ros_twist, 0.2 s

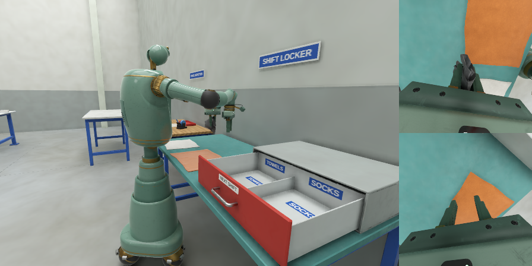R 430 -335 1037, 1 -1 -100, -72 -69 0, 40. L 440 -101 1033, -1 -5 -100, -98 19 0, 16. Base. Camera -239 -1331 1265, 41 89 -21, 91 -42 1

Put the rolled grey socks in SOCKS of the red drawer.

right_twist: {linear: {x: 0.000, y: 0.000, z: 0.000}, angular: {x: 0.00, y: 0.00, z: 0.00}}
right_gripper: {position: 0.040}
left_twist: {linear: {x: 0.000, y: 0.000, z: 0.000}, angular: {x: 0.00, y: 0.00, z: 0.00}}
left_gripper: {position: 0.010}
cmd_vel: {linear: {x: -0.004, y: -0.039}, angular: {z: 0.00}}
